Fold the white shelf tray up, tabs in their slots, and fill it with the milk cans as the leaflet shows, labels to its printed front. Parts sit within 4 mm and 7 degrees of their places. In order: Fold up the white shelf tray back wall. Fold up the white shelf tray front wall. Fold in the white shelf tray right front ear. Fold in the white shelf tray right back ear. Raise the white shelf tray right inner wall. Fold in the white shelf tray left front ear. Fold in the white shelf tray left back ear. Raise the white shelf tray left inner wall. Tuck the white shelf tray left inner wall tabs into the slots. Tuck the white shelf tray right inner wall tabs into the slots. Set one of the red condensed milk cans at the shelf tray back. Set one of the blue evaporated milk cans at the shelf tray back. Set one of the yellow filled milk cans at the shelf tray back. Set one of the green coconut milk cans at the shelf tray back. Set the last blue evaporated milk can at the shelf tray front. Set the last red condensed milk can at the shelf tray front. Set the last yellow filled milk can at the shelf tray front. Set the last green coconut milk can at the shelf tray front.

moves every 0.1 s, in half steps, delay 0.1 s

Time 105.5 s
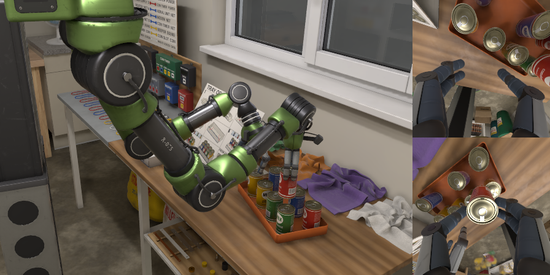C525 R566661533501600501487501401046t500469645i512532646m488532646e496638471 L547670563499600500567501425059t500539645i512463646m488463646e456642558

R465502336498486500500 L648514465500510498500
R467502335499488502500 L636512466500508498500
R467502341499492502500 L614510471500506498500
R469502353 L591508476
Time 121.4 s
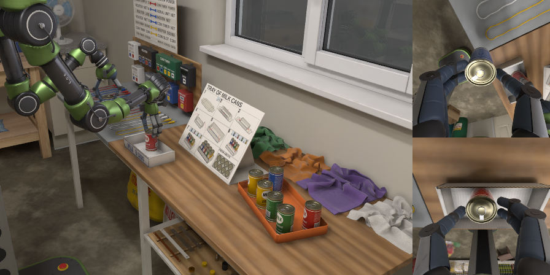C525 R444688678500600500563500423055t500464645i512536646m488537647e403640596 L397661705500600500600500502046t500532645i512469646m488469646e321650658

R499426471500512500500 L582502448500518500500
R497426437500524500500 L598504438500520500500
R496440396500538500500 L609504429500520500500
R495454364498550500500 L606504428500520498500
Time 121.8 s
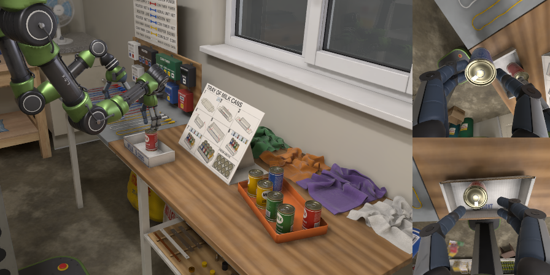C525 R444677670500600501554500416056t500463646i512536646m488537647e400643590 L412663696499600500600501491046t500532645i512469646m488469646e329649660

R493464348498558500500 L597502434501518498500
R492466344500562500500 L583502443500514498500
R492468344500564500500 L568500455500510498500
R494468343498566500500 L546500469500506498500
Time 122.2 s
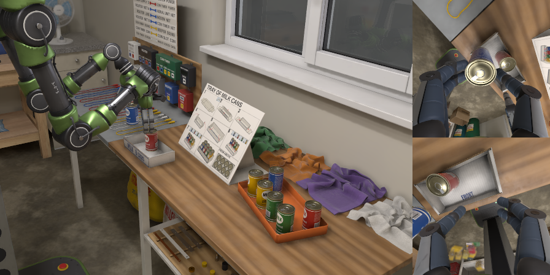C525 R443671645500600501523501403056t500463646i512536646m488537647e389649573 L427663685499600500598501483046t500532645i512469646m488469646e338647661

R494468343498570500500
R493470350498570500500 L508498492
R492472362498566500500 L501498498
R493476383498558500500
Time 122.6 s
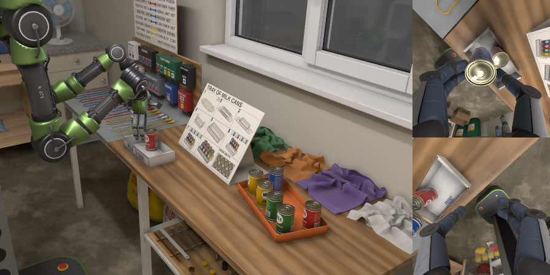C525 R442666620500600501484501401056t500463646i512536646m488537647e375651560 L430663683500600500598500481046t500532645i512469646m488469646e340647661

R496482404498550500500 L498498500
R497488433498536500500
R497492462
R498496484
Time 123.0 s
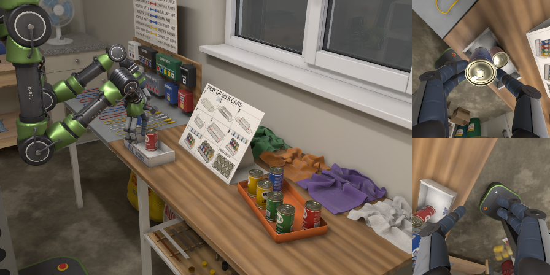C525 R442664607500600501461500408056t500463646i512536646m488537647e368650557 L430664683500600500598500481046t500532645i512469646m488469646e340647661

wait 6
R498500500
hold
hold
L500512502
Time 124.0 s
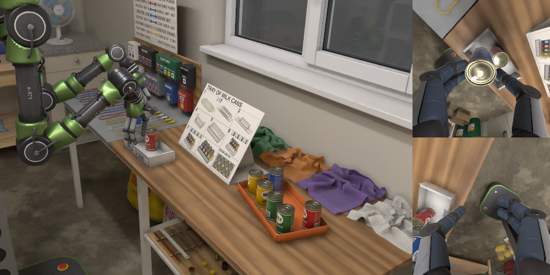C525 R442664606500600500461500408056t500463646i512536646m488537647e368650557 L430664683500600500598500481046t500532645i512469646m488469646e340647661

L501530504
L501550504500498500500
L499562502
L498568500
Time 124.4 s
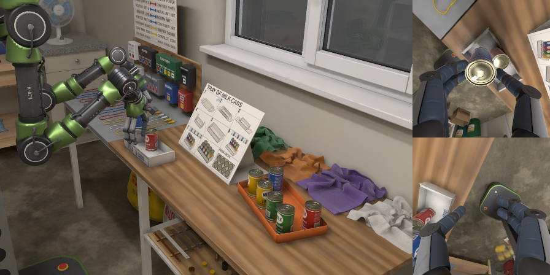C525 R442664606500600500461500408056t500463646i512536646m488537647e368650557 L431669684500600500598500482046t500532645i512469646m488469646e338647660

L498568500
L506554509
L514536517
L520518524
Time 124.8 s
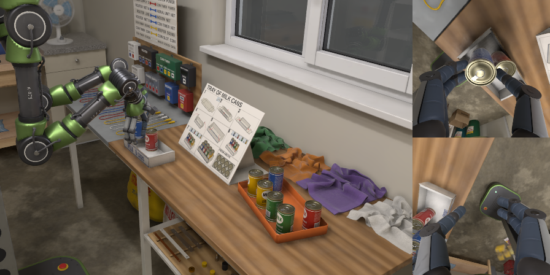C525 R442664606500600500461500408056t500463646i512536646m488537647e368650557 L431680685500600500598500482046t500532645i512469646m488469646e336648660

L522512524
L519512520
L518516514
L512524509
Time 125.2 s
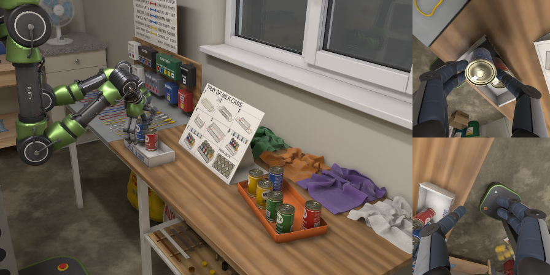C525 R442664607500600500461500408056t500463646i512536646m488537647e368650557 L435683689500600500598500482046t500532645i512469646m488469646e339647662

L507532503
L502532501
L500526500
L498516500
